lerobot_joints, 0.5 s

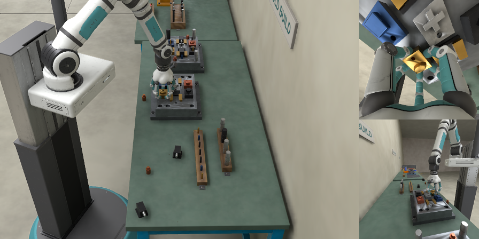R joints -61 45 110 2 25 125, 288 425 934, -1 0 -100, 41 -91 -1, 46, tips 0 -35 145, 26 -9 145, 16 25 144, -16 25 145, -26 -9 145. Torso joints 846. Base. Camera 1020 -1078 2164, -30 71 -64, 92 40 1
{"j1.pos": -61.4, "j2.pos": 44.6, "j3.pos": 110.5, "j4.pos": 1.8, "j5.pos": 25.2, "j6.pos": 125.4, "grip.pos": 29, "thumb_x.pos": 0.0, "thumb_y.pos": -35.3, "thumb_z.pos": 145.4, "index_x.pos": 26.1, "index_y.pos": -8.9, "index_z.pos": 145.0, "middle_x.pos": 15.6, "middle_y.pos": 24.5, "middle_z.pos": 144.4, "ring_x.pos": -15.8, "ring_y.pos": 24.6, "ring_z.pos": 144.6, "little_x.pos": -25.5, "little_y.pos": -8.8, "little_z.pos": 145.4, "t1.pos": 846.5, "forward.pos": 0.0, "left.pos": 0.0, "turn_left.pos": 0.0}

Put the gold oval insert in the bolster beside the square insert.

{"j1.pos": -61.4, "j2.pos": 44.7, "j3.pos": 110.2, "j4.pos": 1.8, "j5.pos": 25.5, "j6.pos": 125.3, "grip.pos": 30, "thumb_x.pos": 0.0, "thumb_y.pos": -36.3, "thumb_z.pos": 145.4, "index_x.pos": 27.0, "index_y.pos": -9.1, "index_z.pos": 144.7, "middle_x.pos": 16.5, "middle_y.pos": 24.7, "middle_z.pos": 144.4, "ring_x.pos": -16.6, "ring_y.pos": 24.7, "ring_z.pos": 144.6, "little_x.pos": -27.0, "little_y.pos": -9.1, "little_z.pos": 145.7, "t1.pos": 846.1, "forward.pos": -0.2, "left.pos": -0.3, "turn_left.pos": 0.0}
